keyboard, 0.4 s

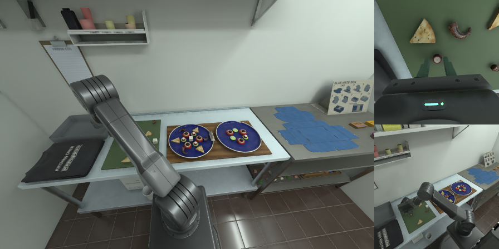R -443 675 571, 0 100 0, 100 0 4, 35. Base. Head -7 42. Camera 718, 0 67 74, 100 0 0

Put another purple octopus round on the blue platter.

> d1 f6
